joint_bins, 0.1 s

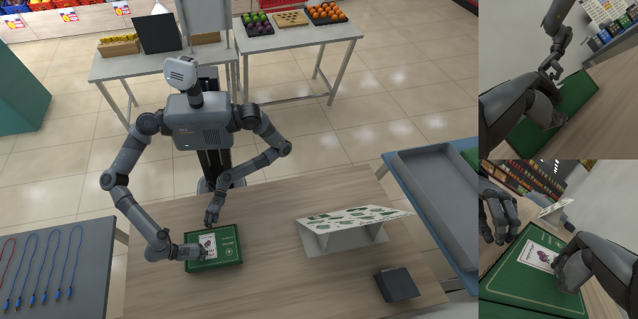R joints 48 46 -56 88 116 -49 -62, 553 -24 871, -4 36 -93, 6 93 36, 0, tips 23 43 81, 24 47 124, 6 44 75, -13 40 67. L joints -3 40 -54 130 132 47 -109, 409 1 835, 61 -19 -77, -73 24 -64, 26, tips 17 -26 123, 25 -68 125, 6 -68 125, -13 -40 66. Torso joints 674. Base. Camera 793 173 1975, -55 -1 -83, 4 100 -4

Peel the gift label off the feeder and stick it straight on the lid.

131 122 130 118 128 124 125 0 128 128 128 128 128 128 128 128 128 128 128 128 128 128 128 128 128 128 128 68 128 128 128 128 128 128 128 128 128 128 128 128 128 128 128 128
